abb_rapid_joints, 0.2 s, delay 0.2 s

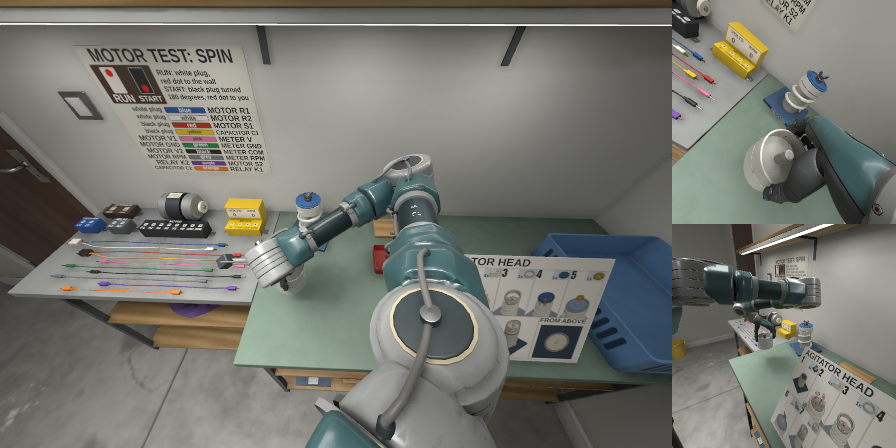R joints 72 69 -96 133 38 -100 124, 406 -279 155, 0 0 -100, 55 -83 1, 81, tips 16 1 125, 21 98 125, 4 97 125, -13 91 122, -27 92 108. Torso joints 769. Base. Head -55 45. Camera 99 -72 693, 40 -58 -71, -82 -57 0
MoveAbsJ [71.6,68.7,-95.6,133.1,38.1,-99.6,123.9], vmax, fine, tool0;
g_MoveTo 81.1;
Set_thumb [15.6,1.3,124.9];
Set_index [21.4,97.7,124.6];
Set_middle [4.0,97.3,125.3];
Set_ring [-12.7,90.6,121.8];
Set_little [-27.4,92.1,108.2];
Set_torso [769.3];
Set_base [0.0,0.0,0.0];
Set_head [-55.0,45.1];

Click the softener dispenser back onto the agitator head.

MoveAbsJ [78.3,77.7,-88.8,126.2,45.6,-93.9,106.3], vmax, fine, tool0;
g_MoveTo 66.4;
Set_thumb [17.8,55.4,113.9];
Set_index [20.2,61.3,123.3];
Set_middle [4.6,80.1,124.3];
Set_ring [-12.4,85.5,121.8];
Set_little [-27.4,92.0,108.4];
Set_base [-0.1,0.0,0.0];
